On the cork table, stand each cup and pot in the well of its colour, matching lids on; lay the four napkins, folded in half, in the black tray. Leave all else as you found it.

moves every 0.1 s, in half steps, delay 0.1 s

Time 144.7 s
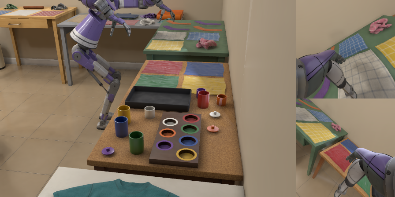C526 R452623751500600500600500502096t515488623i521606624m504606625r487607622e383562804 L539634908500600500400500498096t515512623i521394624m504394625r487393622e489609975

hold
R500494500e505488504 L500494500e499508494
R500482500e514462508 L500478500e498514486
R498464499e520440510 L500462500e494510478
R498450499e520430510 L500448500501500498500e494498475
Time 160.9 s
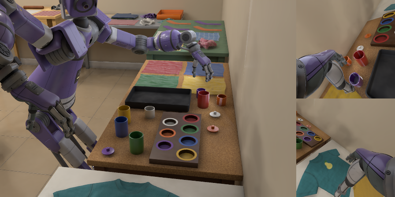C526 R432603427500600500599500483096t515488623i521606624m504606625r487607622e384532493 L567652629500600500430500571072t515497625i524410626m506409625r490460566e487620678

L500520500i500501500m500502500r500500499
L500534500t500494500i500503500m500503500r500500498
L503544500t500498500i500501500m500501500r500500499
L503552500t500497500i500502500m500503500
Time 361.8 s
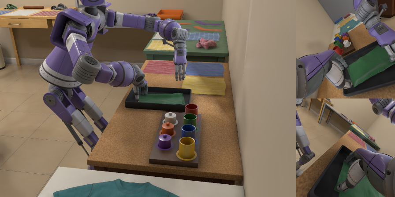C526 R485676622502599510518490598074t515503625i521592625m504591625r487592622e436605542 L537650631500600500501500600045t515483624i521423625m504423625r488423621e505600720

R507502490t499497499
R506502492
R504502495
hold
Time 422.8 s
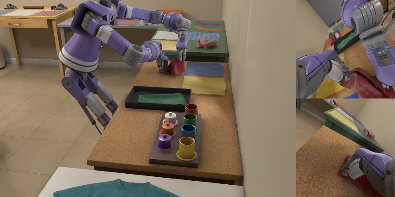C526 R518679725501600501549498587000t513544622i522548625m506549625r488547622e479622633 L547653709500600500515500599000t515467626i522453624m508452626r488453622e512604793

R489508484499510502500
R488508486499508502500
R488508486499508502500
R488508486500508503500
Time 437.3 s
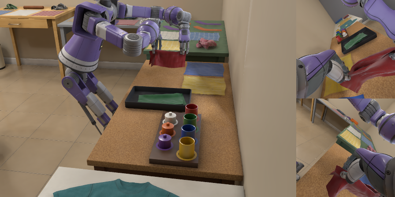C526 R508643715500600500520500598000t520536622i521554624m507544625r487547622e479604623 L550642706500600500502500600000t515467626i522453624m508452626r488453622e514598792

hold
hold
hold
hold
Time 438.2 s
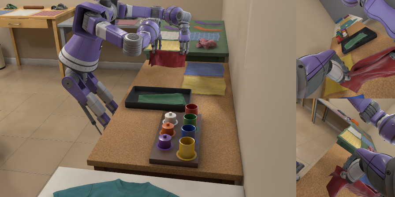C526 R508642715500600500519500598000t520536622i521554624m507544625r487547622e479604623 L550642706500600500501500600000t515467626i522453624m508452626r488453622e514598792

B500492500
B500486500
B500481500
B500476500
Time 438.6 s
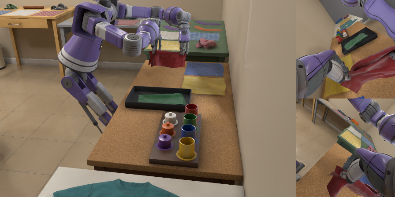C526 R508642712500600500519500598000t520536622i521554624m507544625r487547622e479604620 L550642703500600499501501600000t515467626i522453624m508452626r488453622e513598789

B500472500
B500468500
B499466500
B499464500
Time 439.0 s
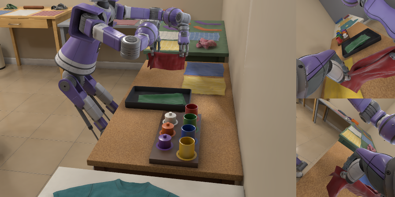C526 R506642701500600500519500598000t520536622i521554624m507544625r487547622e477604609 L548642692500600499501501600000t515467626i522453624m508452626r488453622e511598778

B500462500
B500461500
B500461500
B500463500
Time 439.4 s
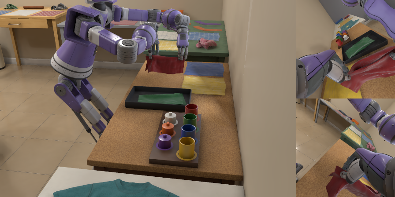C526 R503642686500600500519500598000t520536622i521554624m507544625r487547622e474604594 L545642677500600500501500600000t515467626i522453624m508452626r488453622e509598763

L499498502 B500465499
B499467499
B499471500
B500475500
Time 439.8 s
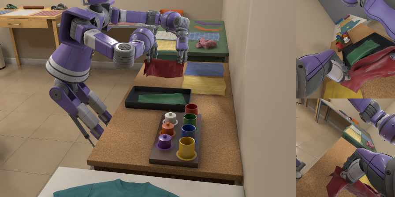C526 R500642671500600500519500598000t520536622i521554624m507544625r487547622e471604579 L542642662500600500502500600000t515467626i522453624m508452626r488453622e506598748

L500500503 B500479500
B500484500
B500489500
hold
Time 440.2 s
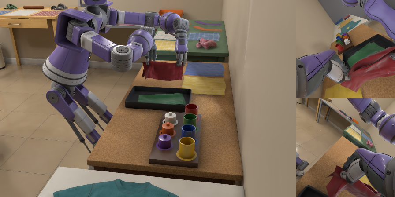C526 R499642662500600500519500598000t520536622i521554624m507544625r487547622e470604570 L540642653500600500502500600000t515467626i522453624m508452626r488453622e504598740

hold
hold
hold
hold
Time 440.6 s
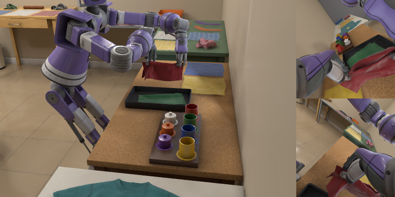C526 R498642661500600500519500598000t520536622i521554624m507544625r487547622e469604569 L540642652500600500502500600000t515467626i522453624m508452626r488453622e504598738

hold
hold
hold
hold
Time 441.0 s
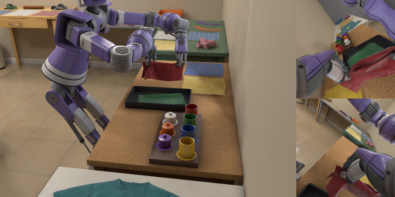C526 R498642661500600500519500598000t520536622i521554624m507544625r487547622e469604569 L540642652500600500502500600000t515467626i522453624m508452626r488453622e504598738

hold
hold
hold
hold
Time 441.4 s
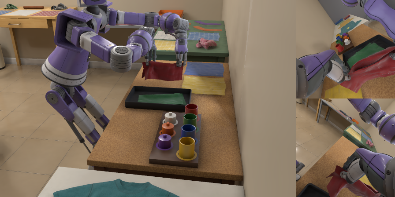C526 R498642661500600500519500598000t520536622i521554624m507544625r487547622e469604569 L540642652500600500502500600000t515467626i522453624m508452626r488453622e504598738

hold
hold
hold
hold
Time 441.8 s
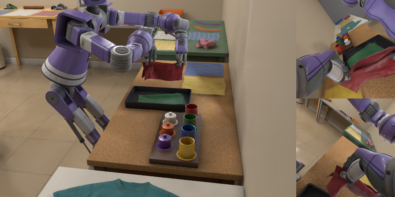C526 R498642661500600500519500598000t520536622i521554624m507544625r487547622e469604569 L540642652500600500502500600000t515467626i522453624m508452626r488453622e504598738

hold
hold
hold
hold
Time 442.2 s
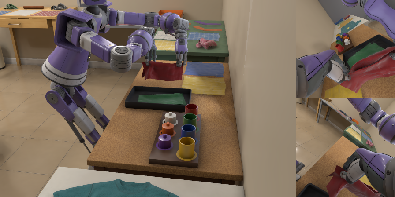C526 R498642661500600500519500598000t520536622i521554624m507544625r487547622e469604569 L540642652500600500502500600000t515467626i522453624m508452626r488453622e504598738

R500506497 L500506497
R496512495 L499514494
R496522492 L499524492
R496528489 L498528489
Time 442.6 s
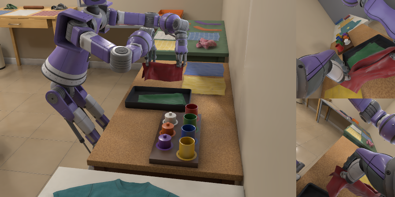C526 R498643661500600500519500598000t520536622i521554624m507544625r487547622e469605568 L540643652500600500502500600000t515467626i522453624m508452626r488453622e504598738

R494534485 L499534484
R493536482 L498536479
R492532477 L496534475
R493524472 L495526469
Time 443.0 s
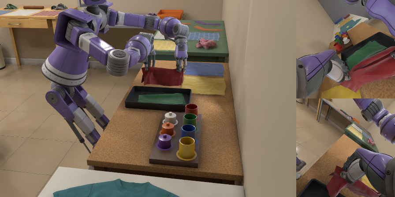C526 R497650658500600500519500598000t520536622i521554624m507544625r487547622e465608566 L540650648500600500502500600000t515467626i522453624m508452626r488453622e504602735

R493516470 L495518466
R491512468 L495512464
R492508467 L493508462
R492508464 L493508460
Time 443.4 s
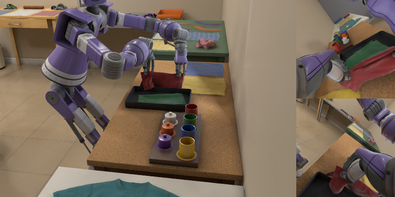C526 R495654652500600500519500598000t520536622i521554624m507544625r487547622e460609562 L539654642500600500502500600000t515467626i522453624m508452626r488453622e505604730

R492506464 L494506461e505496469
R492508464 L493506462
R493508465 L495506466
R492510467 L495510466
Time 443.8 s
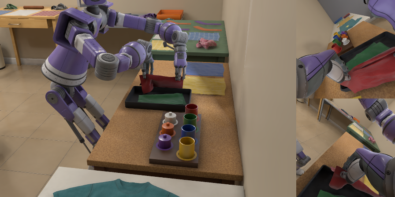C526 R494655645500600500519500598000t520536622i521554624m507544625r487547622e454608557 L537655634500600500502500600000t515467626i522453624m508452626r488453622e506604723

R493512470 L495512469
R493514472 L495514474
R495514476 L495514476
R495516476 L497516478
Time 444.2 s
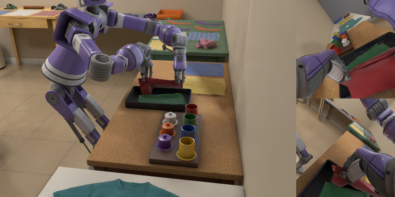C526 R493658638500600500519500598000t520536622i521554624m507544625r487547622e448608554 L536657628500600500502500600000t516467626i522453624m508452626r488453622e506605717

R496518479 L497516478
R496518479 L497518478
R496518479 L497518478
R495518476e484492491 L497518480
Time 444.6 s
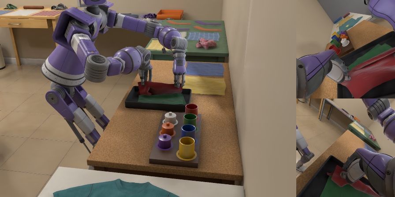C526 R492661634500600500519500598000t520536622i521554624m507544625r487547622e444608552 L535661623500600500502500600000t515467626i522453624m508452626r488453622e505607713

R494520478 L496518479
R496518479 L497518480
R497518480 L496518479
R497518480 L497518480
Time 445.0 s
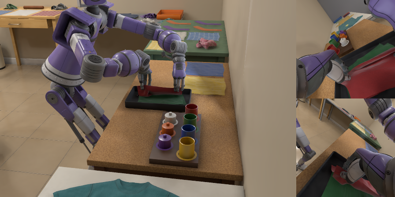C526 R491665629500600500519500598000t520536622i521554624m507544625r487547622e441607550 L534665619500600500502500600000t515467626i522453624m508452626r488453622e505609708

R496520479 L497520478
R496520479 L497520480
R496520479 L497518480
R496518479 L497518480
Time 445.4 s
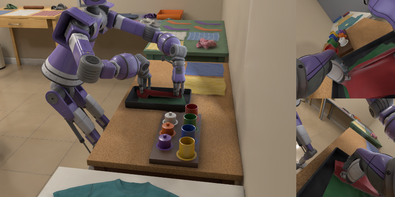C526 R490669625500600500519500598000t520536622i521554624m507544625r487547622e438607549 L533669614500600500502500600000t515467626i522453624m508452626r488453622e503611704

R496518479 L498518479
R497518480 L497518480
R496516485 L498516483
R497510490 L498512489
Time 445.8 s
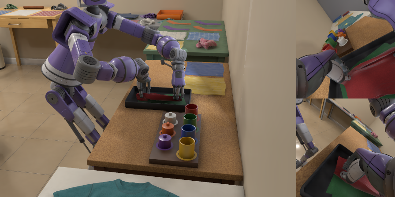C526 R489673621500600500519500598000t520536622i521554624m507544625r487547622e435607548 L533672610500600500502500600000t515467626i522453624m508452626r488453622e502613699

R499506494
R500502497
hold
hold
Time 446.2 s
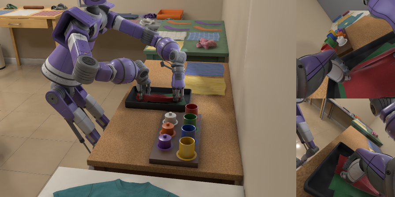C526 R489674619500600500519500598000t520536622i521554624m507544625r487547622e434608548 L533674609500600500502500600000t515467626i522453624m508452626r488453622e501614697

Rt498519492i499490495m498495496r500502500 Lt503468486i497514493m497508495r500498500
Rt497507498i499500499m498506499r500507500 Lt501484494i499497500m497497498r500493500
Rt496493502i500512502m499518501r499517500 Lt500503498i500482502m499483500r499482500
Rt496486503i500516502m499522501r500518500 Lt500511499i499478500m500480501r500480501
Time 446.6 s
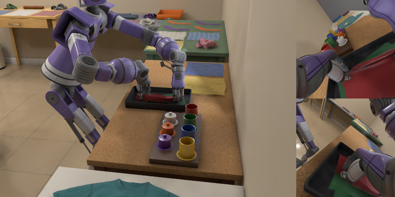C526 R489674619500600500519500598000t519538622i521555624m505548624r487551622e434608548 L533674609500600500502500600000t515465625i522450625m504449625r488449622e501614697

Rt497484503i500515502m499519501r501512500 Lt499516500i499480499m500484499r500487500
Rt498491501i500507500m499511500r501509500 Lt499510501i499490500m499490500r500491499
Rr500506500 Li500497500m500496499r500496499
Rm500501500 Lm500498500
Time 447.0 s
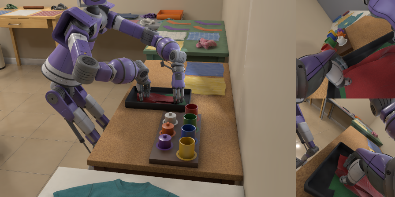C526 R489674619500600500519500598032t515523625i521571625m504570625r488568622e434608548 L533674609500600500502500600033t515477624i521429625m504430625r487431621e501614697

hold
Lm500500501
R500496500 L498496499
R498490499 L500490497
R500484497 L500484497e506484499
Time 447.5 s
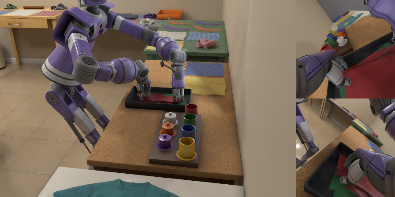C526 R489673619500600500519500598033t514523624i521571625m504570625r487571622e434607548 L533673609500600500502500600033t515477624i521430625m504429626r487429621e501613697

R500480497 L500480497
R500478497 L500478497
R500480497 L500480497
R500476497 L500476497
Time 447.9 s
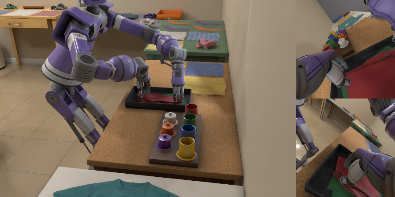C526 R489670619500600500519500598033t514523624i521571625m504570625r487571622e433606547 L532669608500600500502500600033t515477624i521430625m504429626r487429621e502611697

R500470497 L500472497
R500462497 L500462500
R498454499 L500454500
R500452500 L500450500
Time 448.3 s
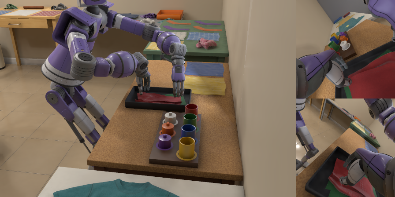C526 R489663618500600500519500598033t514523624i521571625m504570625r487571622e432603547 L532663608500600500502500600033t515477624i521430625m504429626r487429621e503608698

R500456500 L500454500
R500464500 L500462500
R500474500 L500474500
R501484498 L500484500
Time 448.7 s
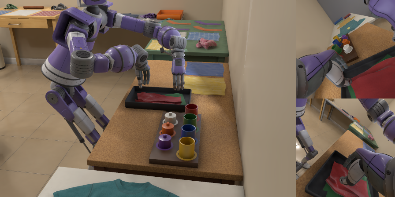C526 R489654618500600500519500598033t514523624i521571625m504570625r487571622e432601546 L532654608500600500502500600033t515477624i521430625m504429626r487429621e505604699

hold
R500498500
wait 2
R500510503t501495500i500506500m500506500r500506500 L500510503500502500500t500505500i500494500m500495500r500494500
R501522506t501489500i500511500m500511500r500511500 L500520507500504500500t500511500i500489500m500489500r500489500
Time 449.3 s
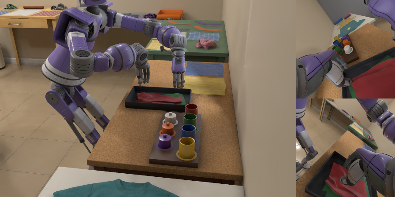C526 R489653618500600500519500598033t514523624i521571625m504570625r487571622e432600546 L532653608500600500502500600033t515477624i521430625m504429626r487429621e505603699

R502536511i500511500m500511500r500511500 L500534513500506500500i500489500r500489500
R502542514t500493500e512512507 L500542517500508500500e497518510
R502548517i500502500 L500548520500510500500e496522512
R504548515501500498500 L502548521498510499500e494524511
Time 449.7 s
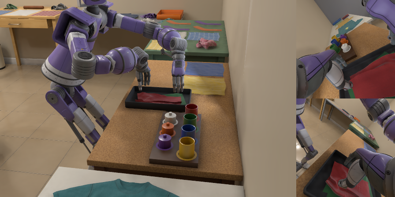C526 R489659620500600500519500598054t515513624i521582625m504582625r487582622e433602547 L532659610500600500506500600054t514487625i521418625m504419626r487418621e504606700

R501550516 L500548520497510500500e493528510
R502544514 L500544520499510502500
R500538510 L499538514500508500500
R502526504 L501526508
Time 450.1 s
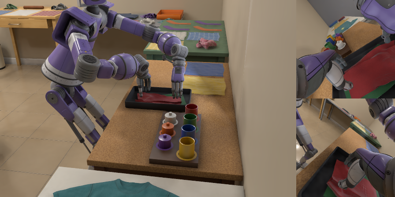C526 R489669623500600501519499598056t515511624i521582625m504582625r487583622e436607548 L532669614500600498513502599055t514488624i521418625m504418626r487417621e503611702

R500518503 L500520503500502500500
R500514503 L499516502
R502514501 L500512500
R500514500 L500514500
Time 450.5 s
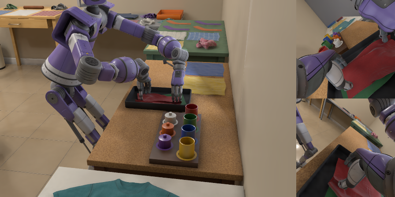C526 R490674624500600501519499598056t515511624i521582625m504582625r487583622e437609549 L532673615500600498515502599055t514488624i521418625m504418626r487417621e502614702

R500514500 L500514500
R498516499 L500516500
R500514500 L500514500
R500512500 L500512500
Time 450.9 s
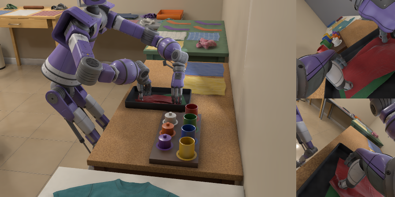C526 R490677624500600501519499598056t515511624i521582625m504582625r487583622e437610550 L532676615500600498515502599055t514488624i521418625m504418626r487417621e501615701

Lm500499500
Lt501501500
hold
Lm500499499
Rt500499500i500502500m500502500r500502500 Lt501503500i500498500m500497499r500497500
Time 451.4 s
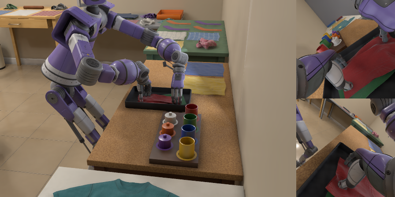C526 R490677624501600500519500598056t515511624i521582625m504582625r487583622e437610550 L532677615500600498515502599056t514488624i521418625m504418626r487417621e501616701

R500508497i500503500m500503500 L500506500t501505500i500497500m500496500
Rt499497500i500504500m500504500 L500504497i500498500
L500504497t502507500i500497500m500497500r500497500
R498508496t499495500i500503500m500503500r500502500 L500504497i500498500m500499500r500498500
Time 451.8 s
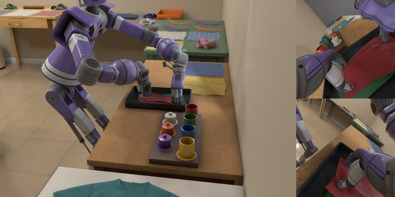C526 R490677624501600500519500598059t515511624i521585625m504585625r487585622e437610550 L532677615500600499515501599061t514491624i521415625m504414625r487415621e501616700

R499508494i500501500 L500504497t502507500i500496500m500497500r500497500
Rt499493500m500503500 L500504497t501506500i500498500m500498500
R499506494 L500504497t501507500i500497500m500497500r500496500
Rt500492500i500501500r500502500 L500504497i500498500
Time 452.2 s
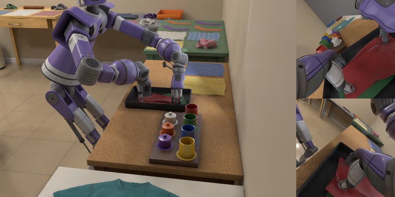C526 R490677624501600500519500598064t514509624i521587625m504588625r487586622e437610550 L532677614500600499515501599071t515498624i521412625m504411625r487411621e501616699

R499506494t500493500m500500501 L500504497t501506500i500496500m500497500r500496500
Rt501493500i500502500r500502500 L500502497m500496500r500497500
R499506494i500501500 L500502497t500505499i500497500r500497500
Rt501495500i500502500m500501500r500502500 L501502496t500505499i500496500m500496500r500497500
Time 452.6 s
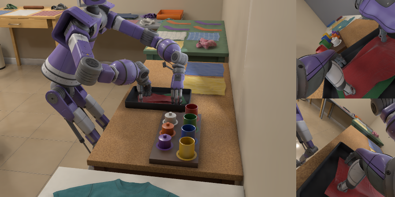C526 R490677623501600500519500598070t514504624i521588625m504588626r487588622e437610550 L532677613500600499515501599080t516503624i521408625m504408625r487407621e501616699

R499506494i500501500 L499502494r500497500
hold
R499506494t501498500 L500502497t499501500m500499500
L501502496t499499501
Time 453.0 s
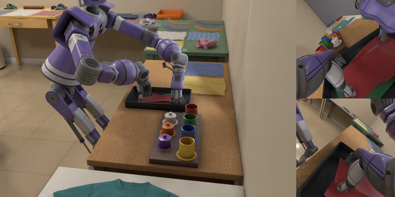C526 R490677623501600500519500598072t515502624i521589625m504589625r487590622e436610550 L532677613500600499515501599087t516506624i521405625m504405625r487404622e500616698

R498506496
R498506496t501499500m500501499 Lt499497501
L500502500t499496501
Lt499495500
Rt502500500
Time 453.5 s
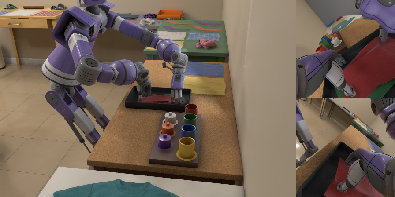C526 R490677623501600500519500598072t514503624i521589625m504590625r487590622e436610549 L532677612500600499515501599087t515506624i521405625m504404625r487404622e500616697

Rm500500501 Lt500495500
Lt500496501
Lt500496501
Rt502500501 Lt500496501
hold
Rt502501501
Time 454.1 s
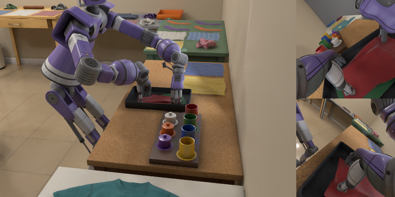C526 R490677623501600500519500598071t515503625i521589625m504589625r487590622e436610549 L532677612500600499515501599083t515503624i521405625m504404625r487404622e500616697

R498508499t502499500i500499500r500499500
R499508502502502501500t501504500i500496500m500498500r500494500 Lt500496500
R498506506502504501500t501509500i500494500m500497500
R498506509503506500500t501512500i500494500m500497500
R499506512503508500500t501510500m500497500r500497500
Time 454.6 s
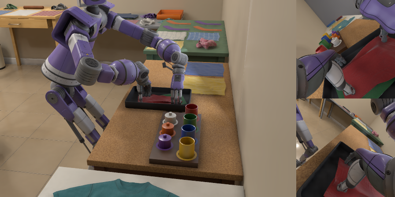C526 R490677623500600499520500598068t514504625i521585625m504588625r487585622e436610550 L532677612500600499515501599082t515502624i521405625m504404625r487404622e500616697

R498506513503508500500t501507500i500498500m500497500r500496500
R498506516503508500500t501505500m500497500r500495500 Lt500498501
R498506516502510501500t501503500i500499500
R498506516502510501500r500497500
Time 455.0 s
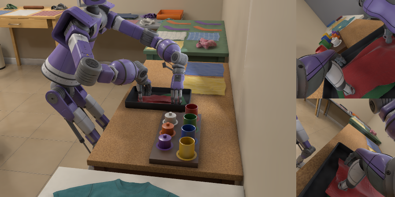C526 R490677625501600500525500597060t514508624i521582625m504584625r487581622e436611550 L532677612500600499515501599082t515501624i521405625m504404625r487404622e500616697

R499506514503508500500m500499500 Lt500499500
R499506512503506500500t502503500
R500506510503506500500t502503500
R498506509 Lt501499500
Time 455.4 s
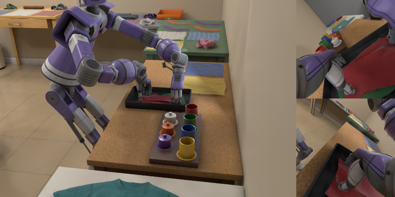C526 R490677628501600499531500595061t513506624i521581625m504583625r487578622e437612550 L532677612500600499515501599082t515501625i521405625m504404625r487404622e500616697

Rr500499500
R498506503502502501500
Rt502504500
Lt500500501
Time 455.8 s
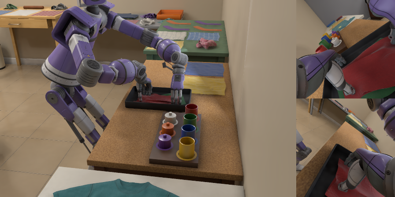C526 R490677629501600499533500594061t513506624i521581625m504582625r487577622e437612551 L532677612500600499515501599082t515501624i521405625m504404625r487404622e500616697

hold
Ri500501500m500501500r500501500 Lt501501500i500499500m500499500r500499500
Rt502500500i500505500m500504500r500506500
Rt502497501i500509500m500508500r500513500
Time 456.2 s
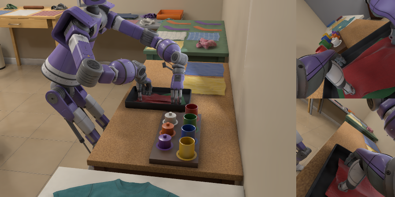C526 R490677629501600500533500594061t513506624i521581625m504582625r487577622e437612551 L532677612500600499515501599082t515502625i521404625m504404625r487404622e500616697

Rt502496501i500510500m500509500r500514499 Lt501502500
Rt503495501m500508500
Lt500502500
Rt503496500m500501500
